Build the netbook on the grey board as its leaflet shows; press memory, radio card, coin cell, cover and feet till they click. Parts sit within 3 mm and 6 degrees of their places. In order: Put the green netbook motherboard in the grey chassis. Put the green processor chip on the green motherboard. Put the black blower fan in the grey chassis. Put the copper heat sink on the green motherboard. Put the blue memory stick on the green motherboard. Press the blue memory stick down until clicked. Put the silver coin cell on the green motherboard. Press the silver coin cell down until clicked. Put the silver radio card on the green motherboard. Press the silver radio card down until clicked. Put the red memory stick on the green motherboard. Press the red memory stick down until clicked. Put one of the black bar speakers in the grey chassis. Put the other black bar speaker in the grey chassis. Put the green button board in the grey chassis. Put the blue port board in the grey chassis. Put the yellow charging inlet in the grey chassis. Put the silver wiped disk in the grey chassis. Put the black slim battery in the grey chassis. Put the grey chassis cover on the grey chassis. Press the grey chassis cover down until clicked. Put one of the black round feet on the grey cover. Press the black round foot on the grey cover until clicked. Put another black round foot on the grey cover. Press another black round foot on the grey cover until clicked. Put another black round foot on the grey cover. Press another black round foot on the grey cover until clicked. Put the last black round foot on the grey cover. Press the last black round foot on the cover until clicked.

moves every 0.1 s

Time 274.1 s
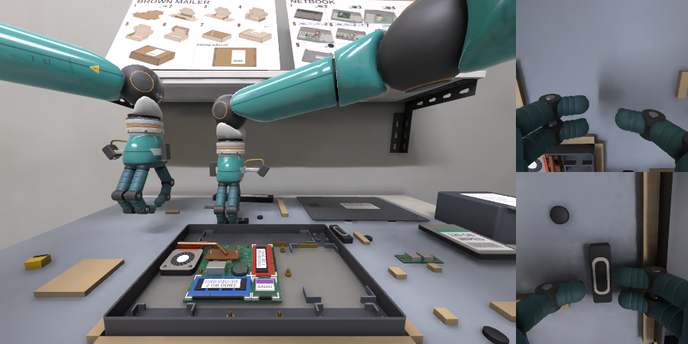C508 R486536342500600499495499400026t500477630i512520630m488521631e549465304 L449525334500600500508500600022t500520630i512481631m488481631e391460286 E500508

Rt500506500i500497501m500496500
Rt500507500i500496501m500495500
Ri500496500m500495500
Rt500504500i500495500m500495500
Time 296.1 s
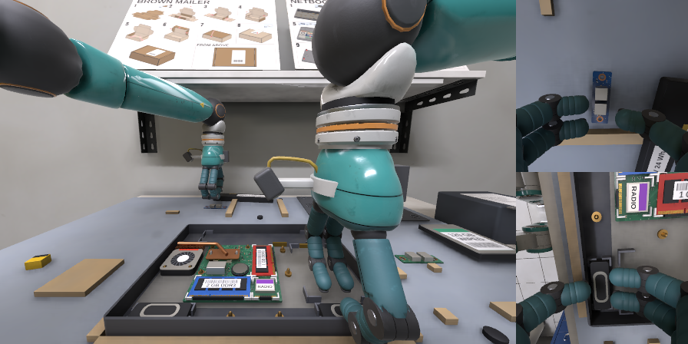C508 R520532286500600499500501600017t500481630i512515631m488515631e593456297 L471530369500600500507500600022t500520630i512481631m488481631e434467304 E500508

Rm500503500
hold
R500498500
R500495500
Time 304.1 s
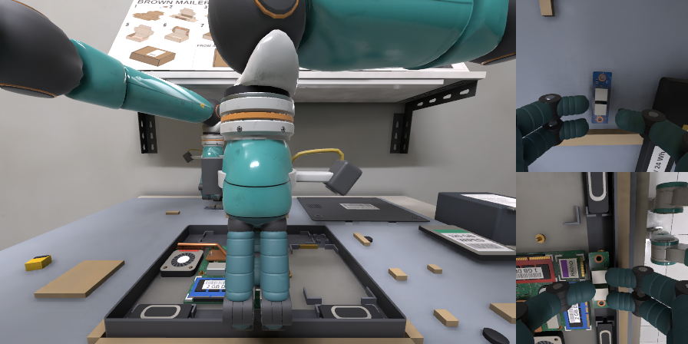C508 R500531286500600499501499400008t500486630i512511631m488511631e572458303 L471530369500600500507500600022t500520630i512481631m488481631e434467304 E500508

hold
hold
hold
R501501500
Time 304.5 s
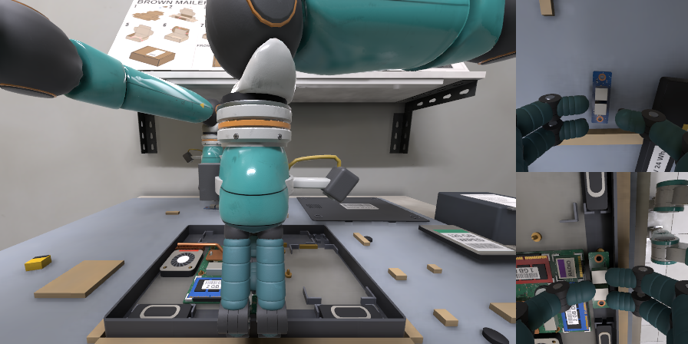C508 R500532286500600499501499400008t500486630i512511631m488511631e571457303 L471530369500600500507500600022t500520630i512481631m488481631e434467304 E500508

R501503499
hold
hold
hold
R499500500500499500500
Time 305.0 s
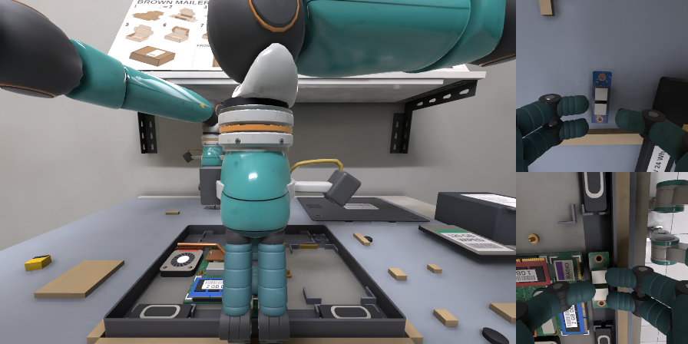C508 R500532285500600499501499400008t500486630i512511631m488511631e572458303 L471530369500600500507500600022t500520630i512481631m488481631e434467304 E500508

hold
hold
hold
Rt500502499i500499499m500498499
Rt500501500i500499500m500499500
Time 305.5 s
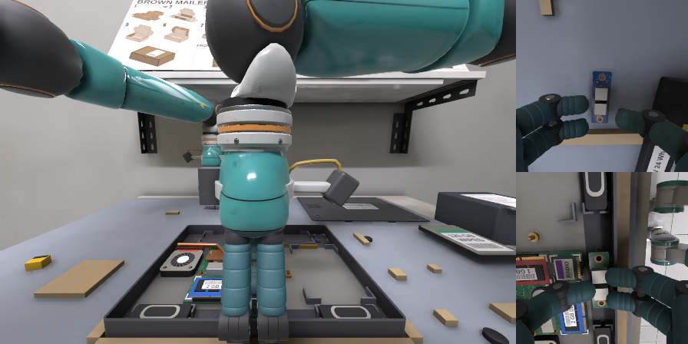C508 R500532285500600499501499400008t500486630i512511631m488511631e571458303 L471530369500600500507500600022t500520630i512481631m488481631e434467304 E500508

Rt500498500i500502500m500502500
Rt500497500i500503500m500503500
Rt500495500i500506500m500506500
Rt500498500
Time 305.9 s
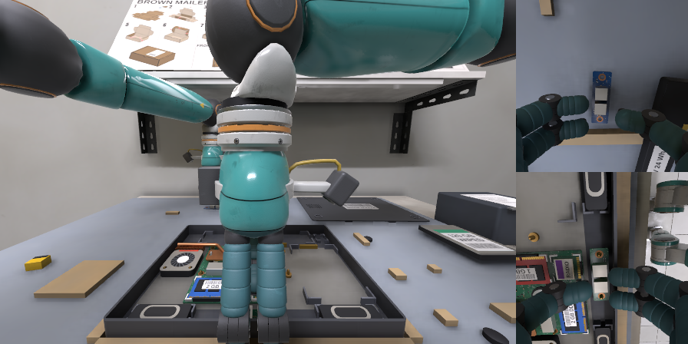C508 R500532285500600499501499400015t500482630i512515631m488515631e571458303 L471530369500600500507500600022t500520630i512481631m488481631e434467304 E500508

Ri500503500
hold
R500498501
R500494500
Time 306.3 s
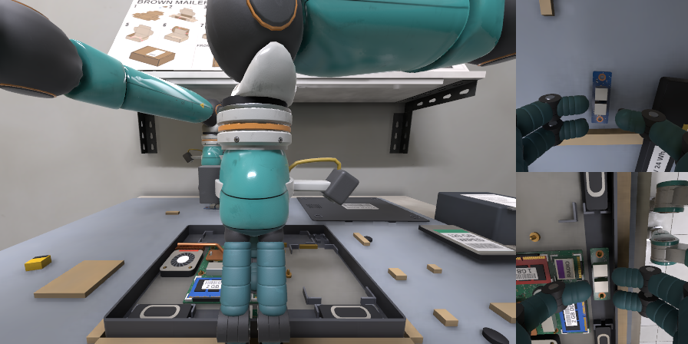C508 R500532285500600499501499400017t500482630i512516631m488517631e572458303 L471530369500600500507500600022t500520630i512481631m488481631e434467304 E500508

R500492500
R500491500
R500493500
hold
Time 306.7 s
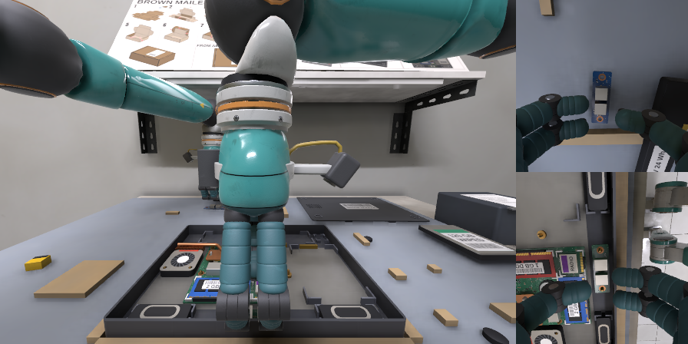C508 R500529285500600499501499400017t500482630i512516631m488517631e572456303 L471530369500600500507500600022t500520630i512481631m488481631e434467304 E500508

hold
hold
R507500502t500493500i500508500m500507500 L500507500
R516500506t500484502i500516501m500516500 L500513499
R530500512t500481507i500523512m500523512 L501516499
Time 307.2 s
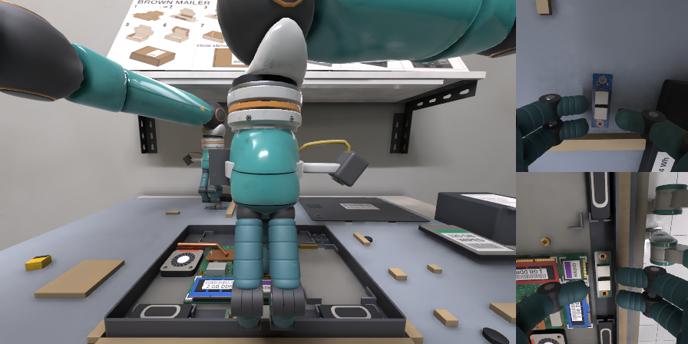C508 R503528287500600499501499400030t500476630i512523631m488523631e575455302 L471533369500600500507500600022t500520630i512481631m488481631e434468304 E500508

R543499517t500476514i500522514m500523514 L501513500t500495500i500504500m500504500
R552499520t500473513i500523512m500523512 Li500505500m500505500
R557499521t500474508i500520505m500520505e558493473 L500502500t500495500i500505500m500505500
R559499522i500518502m500518502 Lt500497500i500505500m500505500
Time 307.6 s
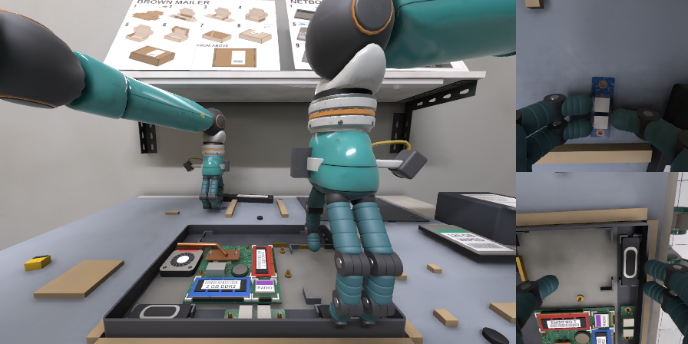C508 R523528295499600499501499400090t500445645i512552646m488552646e598454294 L471537369500600500507500600013t500516630i512485631m488485631e434470304 E500508

R560499522t500491500 Lt500497500i500505500m500505500
R559499522m500506500 Lt500497500
R558499522 Lt500501499i500501499m500501499
R558499523 Lt500499498i500501499m500501499
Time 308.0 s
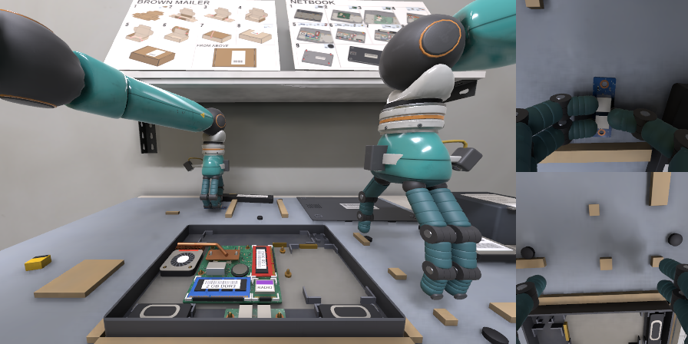C508 R549528304499600499501499400110t500436645i512563647m488563647e618452278 L472536369500600500507500600007t500514630i512489631m488489631e434470304 E500508

R559499523e525492466 Lt500498498i500502499m500502499
R559498522 Lt500497499i500503499m500503499
R558498522
R554499521500501499500
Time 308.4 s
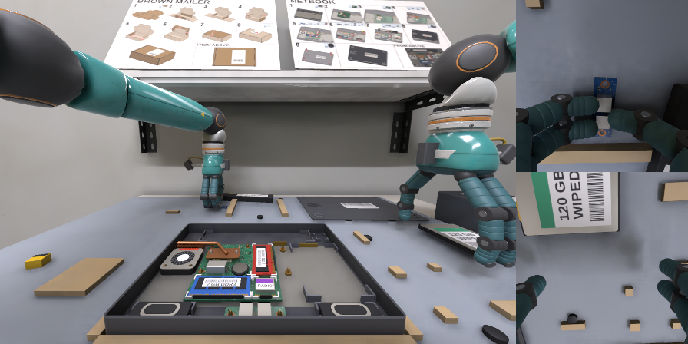C508 R574526314499600499501499400110t500436645i512563647m488563647e628450264 L472536369500600500507500600007t500514629i512489630m488489630e434470304 E500508

R547500518 L500501500
R535499513
R522499508t500498500i500502500m500502500
R510499504
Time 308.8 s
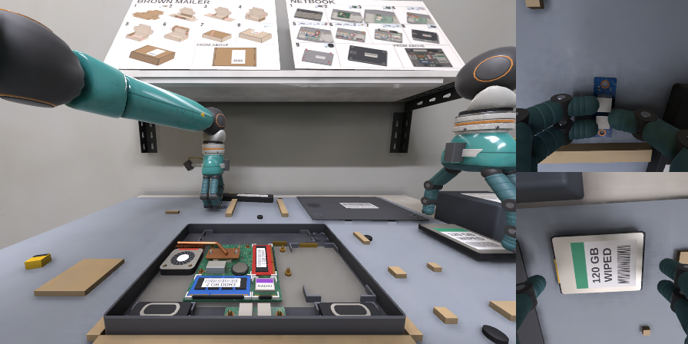C508 R590526320500600499500499400111t500435645i512563647m488563647e630450259 L472536369500600500507500600007t500514629i512489630m488489630e434470304 E500508

R502500501500500500500
hold
hold
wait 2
L500498500
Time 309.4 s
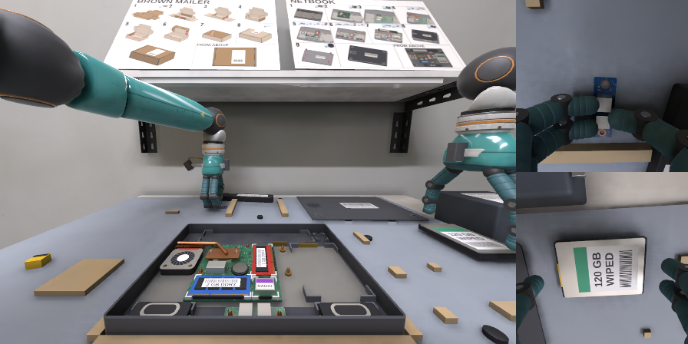C508 R591526321500600499500499400114t500434645i512565647m488565647e631450259 L472536369500600500507500600007t500514629i512489630m488490630e434470304 E500508

L500494500
L500487500
L500482500
L500483500
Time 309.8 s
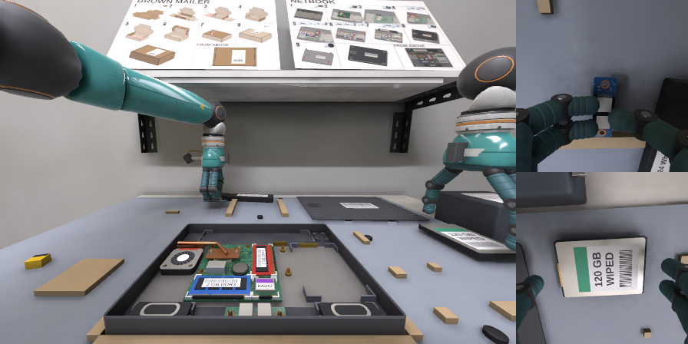C508 R591526321500600499500499400114t500434645i512565647m488565647e631450259 L472530369500600500508500600007t500514630i512490630m488490630e433467304 E500508

L500488500
L500494500
hold
hold
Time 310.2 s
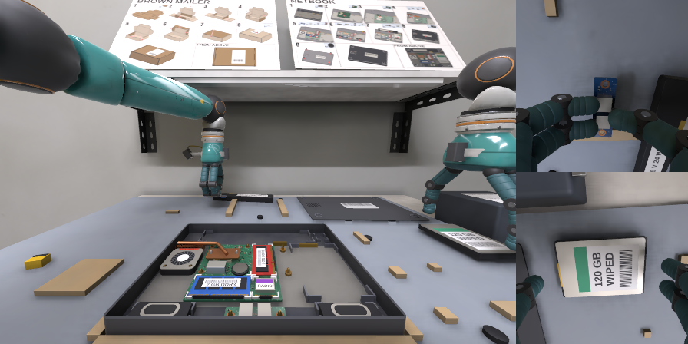C508 R591526321500600499500499400114t500434645i512565647m488565647e631450259 L471528369500600500507500600007t500514630i512490630m488490630e433466304 E500508

L505499493500505500500
L511499484500511500500
L519500471500521500500
L527500459500529500500
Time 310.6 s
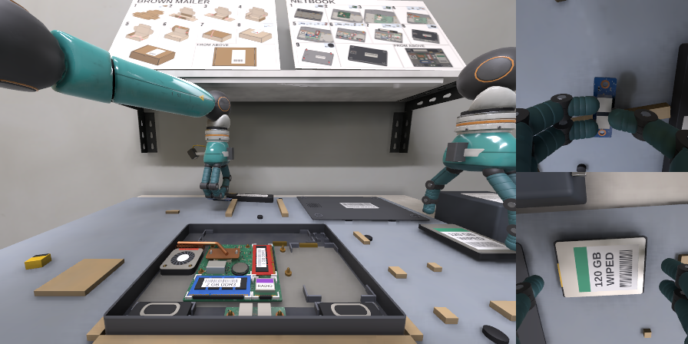C508 R591526321499600499500499400114t500434645i512565647m488565647e631450259 L478528360500600501530499595007t500514630i512490630m488490630e429465304 E500508

L533500449499535500500
L536500445499539500500
L537500444499540500500
L537499445499539500500e507496501
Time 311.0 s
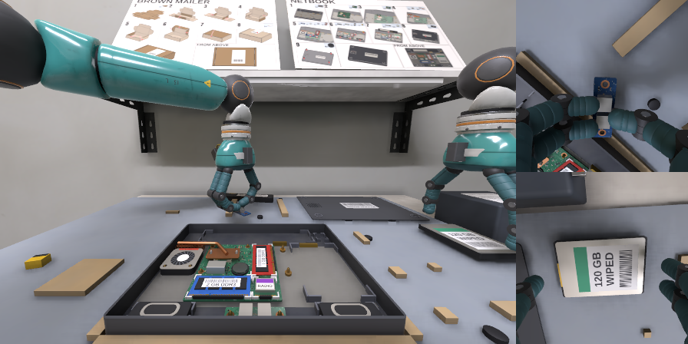C508 R591526320499600499500499400114t500434645i512565647m488565647e631450259 L493527337500600501576500565007t500514630i512490630m488490630e425465303 E500508

L537499445499539500500
L537500445500540500500
L534502449500537500500
L530503455499532500500
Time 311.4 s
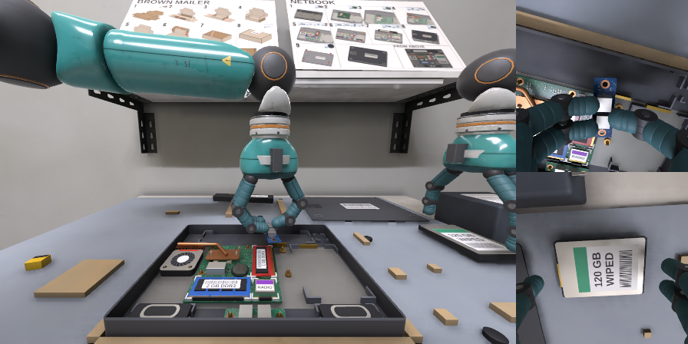C508 R591527320500600499500499400114t500434645i512565647m488565647e630450259 L508528314500600501599500514007t500514630i512490630m488490630e432464304 E500508

L520509470499521500500
L509513487499510500500
R500500501 L502510496t500496497
L500504500
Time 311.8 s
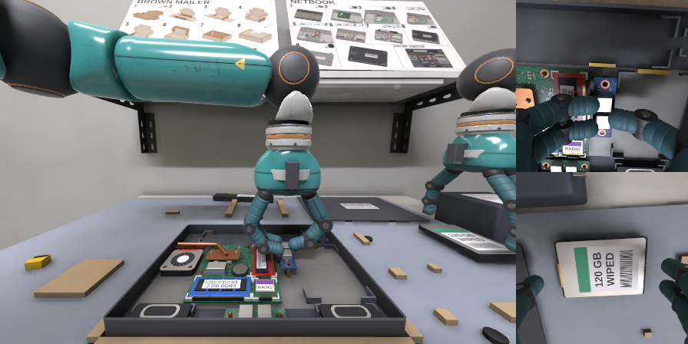C508 R591527321500600499500499400114t500434645i512565647m488565647e631450259 L512532308500600500600500499007t500514630i512490630m488490630e437467304 E500508

hold
hold
L500502500
L500504500
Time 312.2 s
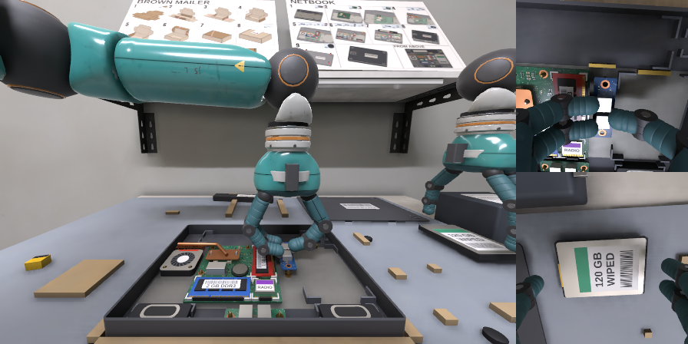C508 R591527321500600499500499400114t500434645i512565647m488565647e630450259 L512532308500600500600500500007t500514629i512490630m488490630e437467304 E500508

L500505500
L500505500t500497498i500501499m500502499
Lt500499500i500501500m500501500
Lt500501500i500499500m500499500
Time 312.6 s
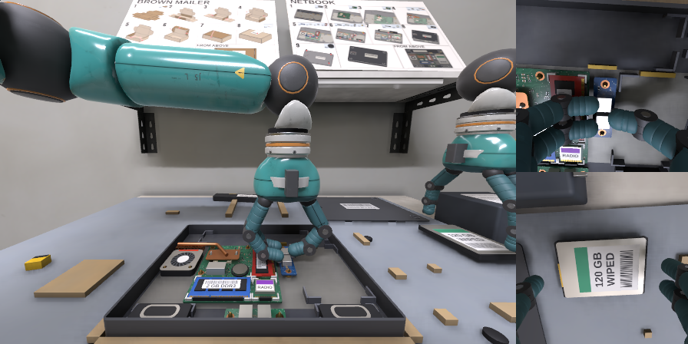C508 R591527321500600499500499400114t500434645i512565647m488565647e630450259 L512534308500600500600500500007t500514629i512489630m488490631e437468304 E500508

Lt500503500i500498500m500498500
Lt500504500i500496500m500496500
L500501500t500503500i500495500m500495500
Lt500501500
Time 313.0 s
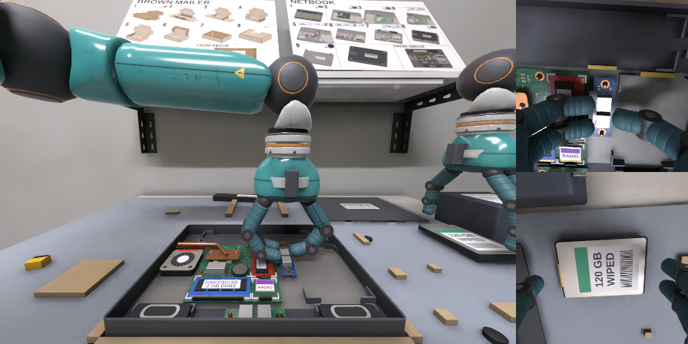C508 R591527321500600499500499400114t500434645i512565647m488565647e630450259 L512534308500600500600500500015t500517629i512485630m488486631e437468304 E500508

hold
L500499500
L500494500
L500488500
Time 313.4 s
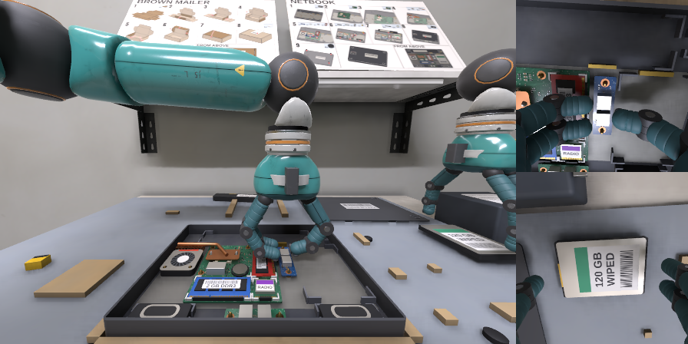C508 R591527321500600499500499400114t500434645i512565647m488565647e630450259 L512532308500600500600500500016t500517629i512484631m488484631e437468304 E500508

L500486499
L500487499
L499492500
L499497501
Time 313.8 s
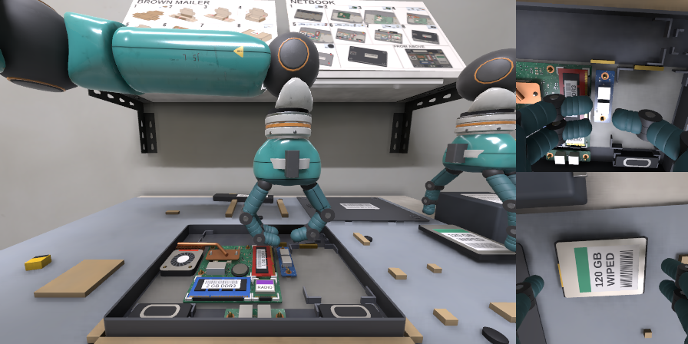C508 R591527321500600499500499400114t500434645i512565647m488565647e630450259 L512528308500600500600500500016t500517629i512484631m488484631e436465304 E500508

hold
hold
L493500500500495500500t500503500i500497500m500496500
L482500499500489500500
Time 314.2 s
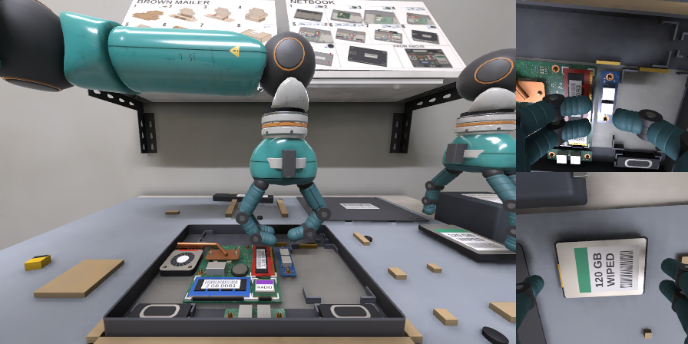C508 R591527321499600499500499400114t500434645i512565647m488565647e630450259 L509528308500600500600500505019t500519629i512483631m488482631e435465304 E500508

L465501499500480500500i500497500m500497500
L450501499500471500500
L440501499500465500500e441494484
L435500499500462500500
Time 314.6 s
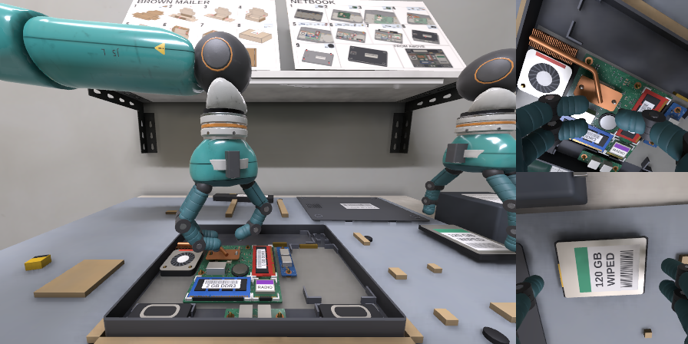C508 R591527321499600499500499400114t500434645i512565647m488565647e631450259 L487528308501600501588499547022t500520629i512481631m488481631e416464300 E500508

L433500499500460500500
L434501499500460500500
L434501499499461500500
L434501499499461500500
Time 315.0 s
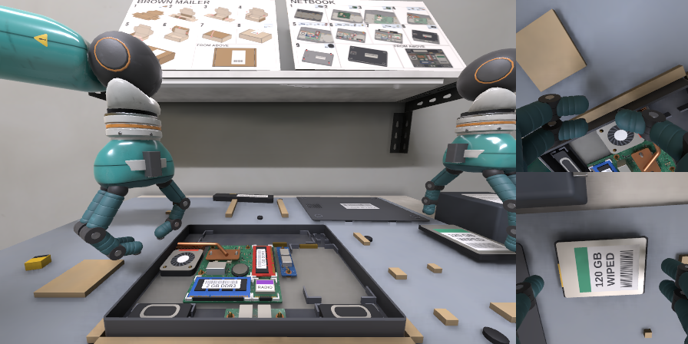C508 R591527321499600499500499400114t500434645i512565647m488565647e631450259 L459529308501600501548499588022t500520629i512481631m488481631e390461286 E500508

L434501499500461501500e455486453
L435501499500460501500e462484452
L439500499499463500500e470486454
L444500499499467500500e477486458
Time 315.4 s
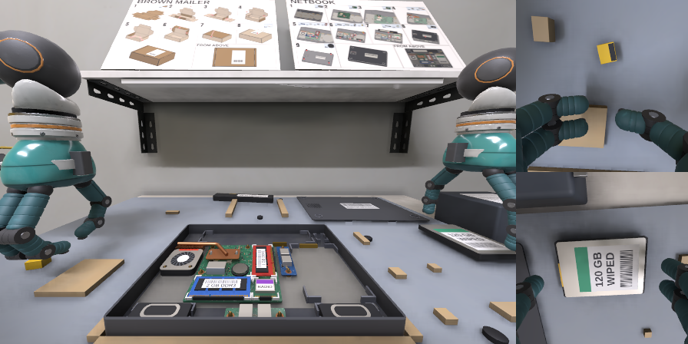C508 R591526321499600499500499400114t500434645i512565647m488565647e631450259 L431529308501600501493499600022t500520629i512481631m488481631e373455265 E500508

L458501500500475500500
L475500500500485500500
L489500500500493501500
hold
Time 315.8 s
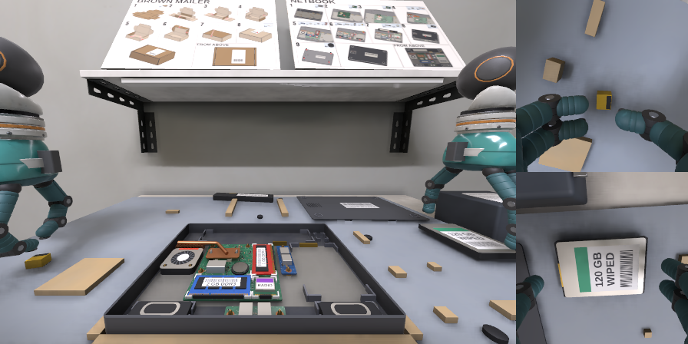C508 R591526321499600499500499400114t500434645i512565647m488565647e631450259 L422528308500600501473499596022t500520629i512481631m488481631e369452256 E500508

L500500500
L500500500
L500501500
L501507501500500499500
L501513502
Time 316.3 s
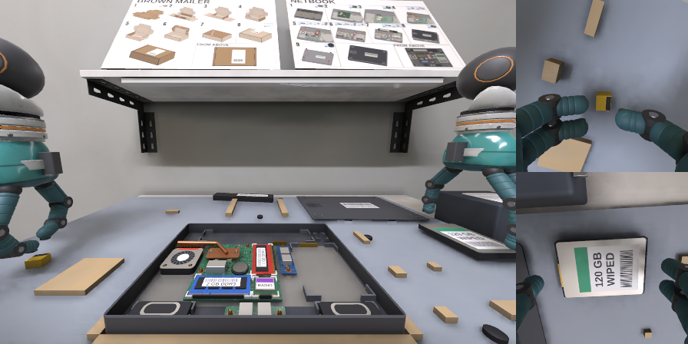C508 R591526321500600499500499400114t500434645i512565647m488565647e631450259 L422530308501600501473499596022t500520629i512481631m488481631e369452256 E500508

L500515502500499500500
L500513501
L500508500
hold
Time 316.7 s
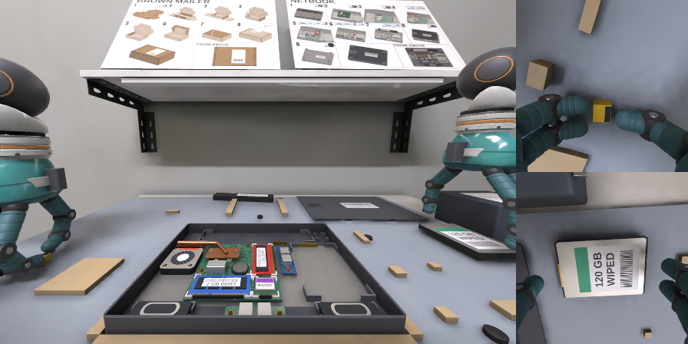C508 R591526321500600499500499400114t500434645i512565647m488565647e631450259 L422535308501600501472499596022t500520629i512481631m488481631e369454258 E500508

hold
Lt500495500i500504500m500504500
Lt500494500i500505500m500505500
Li500505500m500505500
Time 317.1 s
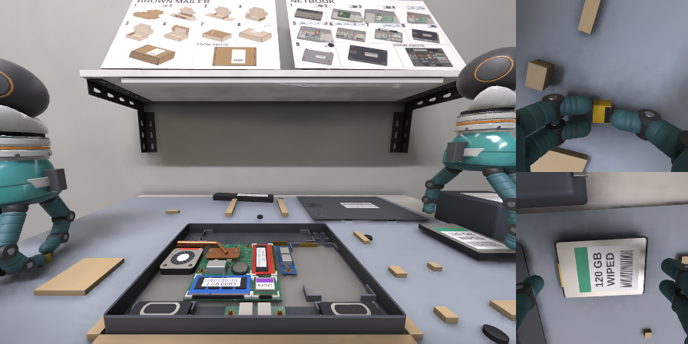C508 R591526321500600499500499400114t500434645i512565647m488565647e631450259 L422535308501600501472499596014t500516629i512484631m488484631e369455258 E500508

Lt500496500i500505500m500505500
Li500505500m500505500
Lt500502500i500501500m500501500
Lt500500499i500501499m500501499
Lt500498498i500502498m500502498
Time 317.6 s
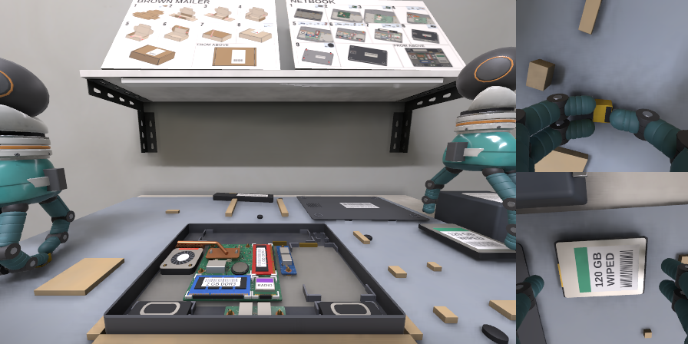C508 R591526321500600499500499400114t500434645i512565647m488565647e631450259 L422535308501600501472499596012t500516630i512487631m488487631e369454258 E500508

L500500500
L500497500t500497498i500502499m500502499
L500494500t500497499m500502499
L500488500
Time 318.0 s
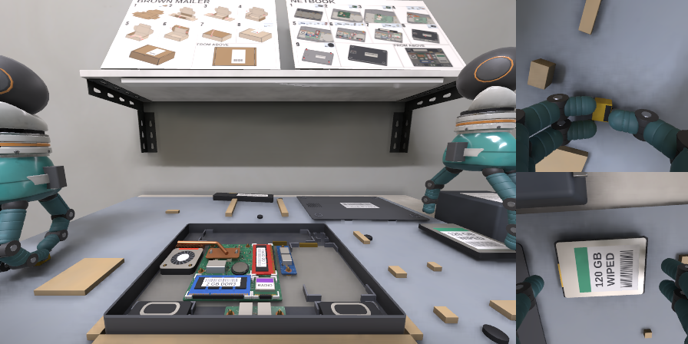C508 R591526321500600499500499400114t500434645i512565647m488565647e631450259 L422533308501600501472499596009t500514629i512487630m488488630e369454258 E500508

L500484499i500503499
L500484499m500501500
L500487500i500504499
L500493500m500501500
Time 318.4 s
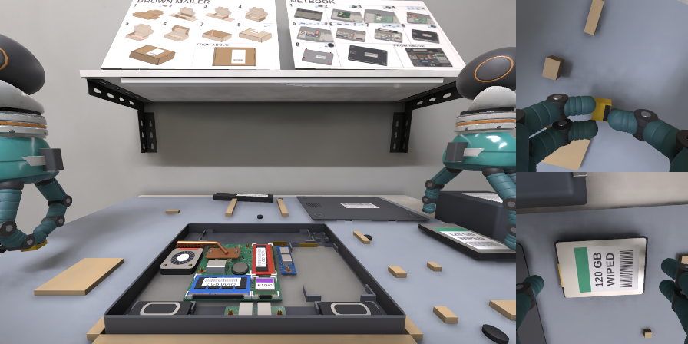C508 R591526321500600499500499400114t500434645i512565647m488565647e631450259 L422527308501600501472499596009t500514629i512487631m488489629e369452256 E500508

hold
hold
L507500502500504500500
L517500503500508500500
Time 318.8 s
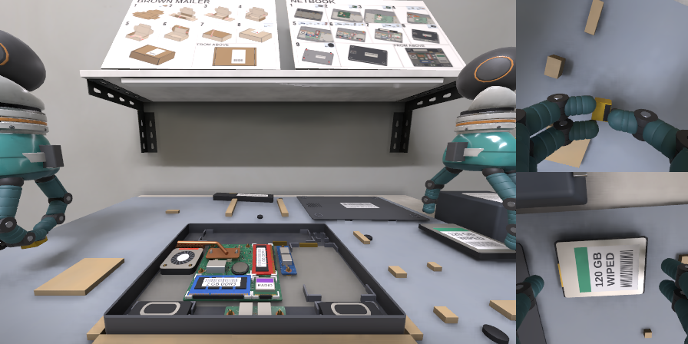C508 R591526321500600499500499400114t500434645i512565647m488565647e631450259 L423527308501600501474499597008t500514629i512487631m488490629e369452257 E500508

L532500505500515500500
L545500507500521500500
L556500509500526500500e527511545
L561500509500529500500e535510548
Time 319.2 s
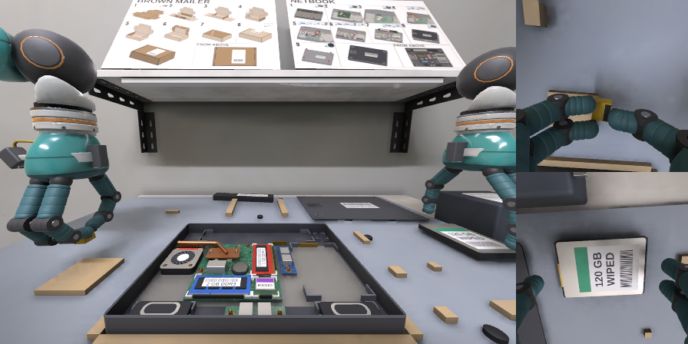C508 R591526321500600499500499400114t500434645i512565647m488565647e631450259 L441527311501600501503499600008t500514629i512487631m488490629e377456272 E500508

L563499509500530500500e542511548
L563499509500529500500e545511544
L563500509500529500500e549509540
L563499510501530500500i500505497m500501500
